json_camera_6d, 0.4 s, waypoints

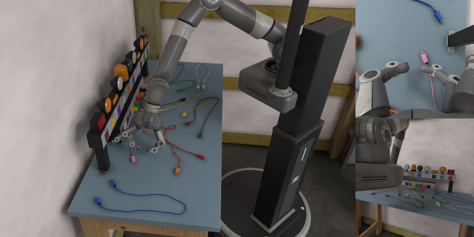R -146 132 1294, -23 94 23, -97 -25 2, 25, tips 0 -25 158, 30 124 157, 0 23 160, -30 125 157. Base. Camera 1778, 0 -80 -60
{"arm": {"position": [-0.146, 0.132, 1.294], "rotation": [-0.077, 0.220, -0.973, -0.969, -0.246, 0.021], "gripper": 0.025, "thumb": [0.000, -0.025, 0.158], "index": [0.030, 0.124, 0.157], "middle": [0.000, 0.023, 0.160], "ring": [-0.030, 0.125, 0.157]}, "base": [0.000, 0.000, 0.000]}

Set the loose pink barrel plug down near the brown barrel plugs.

{"arm": {"position": [-0.189, 0.138, 1.297], "rotation": [-0.183, 0.282, -0.942, -0.957, -0.270, 0.105], "gripper": 0.025, "thumb": [0.000, -0.025, 0.158], "index": [0.030, 0.125, 0.157], "middle": [0.000, 0.023, 0.160], "ring": [-0.030, 0.125, 0.157]}, "base": [0.000, 0.000, 0.000]}
